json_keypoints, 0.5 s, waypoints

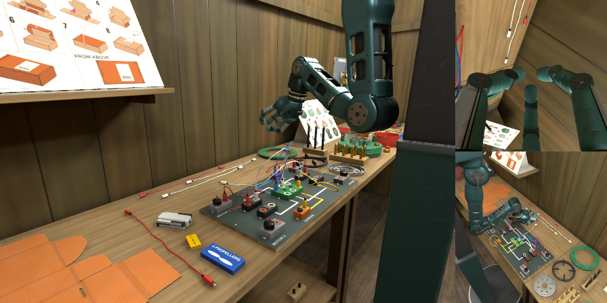R 383 -74 242, 82 -11 -56, 55 -12 82, 19, tips 0 -18 153, 15 9 152, -15 9 152. Base. Camera -172 689 396, 69 -68 -27, -71 -71 -3
{"arm": {"points": [285.0, -61.3, 309.5, 372.5, -71.9, 225.8, 393.8, -76.6, 257.6], "thumb": [0.0, -17.7, 152.7], "index": [15.3, 8.8, 152.2], "middle": [-15.0, 8.7, 152.2]}, "base": [0.0, 0.0, 0.000]}

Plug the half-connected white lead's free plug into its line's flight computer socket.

{"arm": {"points": [325.1, -1.0, 283.6, 415.9, -19.7, 205.1, 427.2, -43.0, 233.0], "index": [15.4, 8.5, 152.2], "middle": [-15.2, 8.3, 152.3]}, "base": [-0.2, 0.0, 0.000]}
